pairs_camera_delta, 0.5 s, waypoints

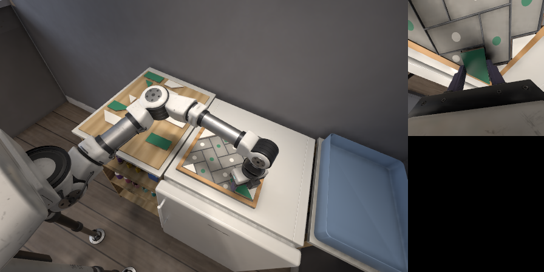R 134 181 697, -13 59 79, 93 -20 30, 47. Base. Camera 1537, 13 -59 -80

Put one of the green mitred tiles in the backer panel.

position x=-1 y=+7 z=+9 rotation rx=+0.0 ry=+0.0 rz=-0.1 grip=-10
